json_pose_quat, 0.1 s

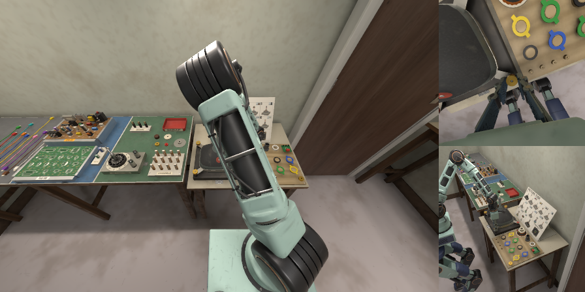R 417 6 77, -1 0 -100, -14 -99 0, 27. Base. Camera -2 135 752, 66 0 -75, 0 -100 0
{"arm": {"position": [0.417, 0.006, 0.077], "rotation": [0.000, -0.997, 0.072, 0.003], "gripper": 0.027}, "base": [0.000, 0.000, 0.000]}

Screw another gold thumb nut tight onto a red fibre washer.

{"arm": {"position": [0.417, 0.006, 0.076], "gripper": 0.042}}
